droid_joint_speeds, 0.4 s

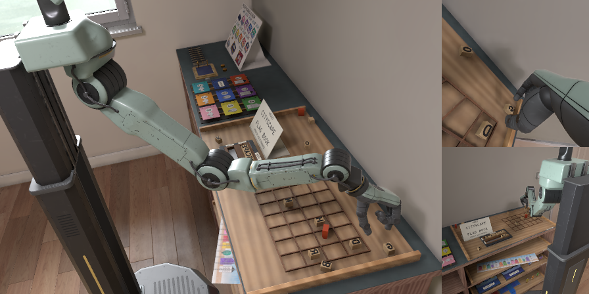R joints 29 43 64 7 -68 -36, 766 -353 927, 0 -27 -96, 100 2 -1, 25, tips 20 26 148, 20 86 150, 8 53 89, -14 48 79. Torso joints 644. Base. Camera 280 -1024 1802, 9 81 -58, 98 -19 -12

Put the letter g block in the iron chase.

[0.07, 0.28, -0.67, 0.10, 0.35, -0.12, 0.79, 0.000, 0.000, 0.000, 0.000, 0.000, 0.000, 0.000, 0.000, 0.000, 0.000, 0.000, 0.000, 0.000, 0.000, 0.000, 0.000]
